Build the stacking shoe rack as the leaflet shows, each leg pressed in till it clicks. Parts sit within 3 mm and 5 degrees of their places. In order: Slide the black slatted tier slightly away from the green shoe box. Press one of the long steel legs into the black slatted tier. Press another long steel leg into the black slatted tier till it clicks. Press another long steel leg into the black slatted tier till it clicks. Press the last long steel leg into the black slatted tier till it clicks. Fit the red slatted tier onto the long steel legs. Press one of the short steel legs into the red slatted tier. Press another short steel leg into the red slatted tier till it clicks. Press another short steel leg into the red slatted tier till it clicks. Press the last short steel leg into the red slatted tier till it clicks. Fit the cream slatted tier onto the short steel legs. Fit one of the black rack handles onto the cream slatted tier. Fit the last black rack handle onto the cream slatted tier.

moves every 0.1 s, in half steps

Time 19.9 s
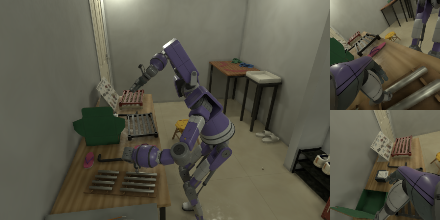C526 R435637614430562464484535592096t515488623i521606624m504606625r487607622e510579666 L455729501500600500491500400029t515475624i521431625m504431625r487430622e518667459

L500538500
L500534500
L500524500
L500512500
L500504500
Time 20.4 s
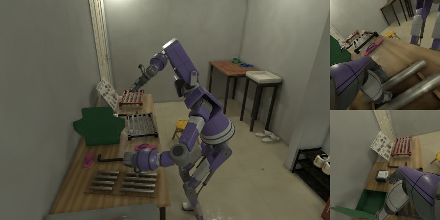C526 R435637614430562464484535592096t515488623i521606624m504606625r487607622e510579666 L455737501500600500491500400029t515475624i521431625m504431625r487430622e517670461

hold
hold
Lt500495500i500505500m500505500r500506500
hold
Lt500495500i500505500m500505500r500506500
Lt500496500i500505500m500505500r500506500
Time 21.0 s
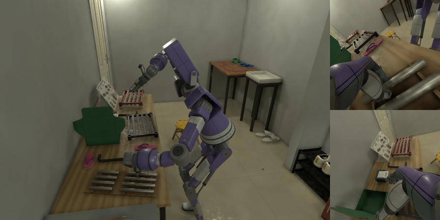C526 R435637614430562464484535592096t515488623i521606624m504606625r487607622e510579666 L455737501500600500491500400019t515470624i521436626m504436626r487436622e517670461

Lt500496500i500505500m500505500r500506500
Lt500501500i500506500m500503500r500506500
Lt501494498i500503499m500502499r500502499
Lt502482495i500507497m500503498r501503499
Lt503472490i499512495m500506497r501504498
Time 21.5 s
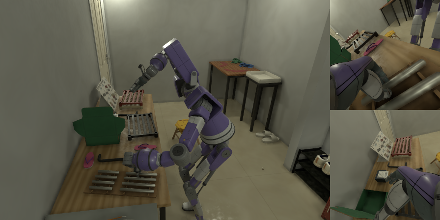C526 R435637614430562464484535592096t515488623i521606624m504606625r487607622e510579666 L455737501500600500491500400015t515469624i521439625m504439625r487440622e517670461

Lt503472490i499514495m500507497
Li499515494m500508496
hold
Lm500508497
Lt502473489
